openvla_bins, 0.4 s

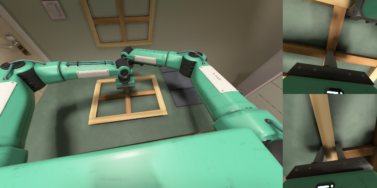R -86 -124 753, 0 60 80, 14 79 -59, 38. L -96 -10 650, 0 60 80, 99 -13 9, 0. Base. Head -9 53. Camera 1342, 0 -60 -80

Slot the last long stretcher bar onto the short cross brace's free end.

128 127 128 128 129 128 115 128 128 127 128 128 128 0 128 128 128 128 128
